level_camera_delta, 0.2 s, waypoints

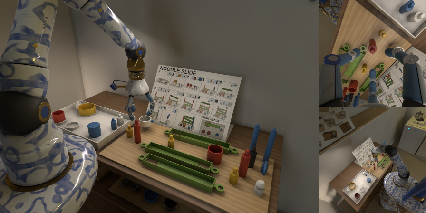R -89 401 752, -1 100 1, 47 0 88, 67, tips 0 -41 146, 36 20 147, -36 21 146. Base. Camera 554, 0 44 90, 100 0 0

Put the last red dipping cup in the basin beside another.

R550501481500501499501t500500500i500501500m500500500 B500500500
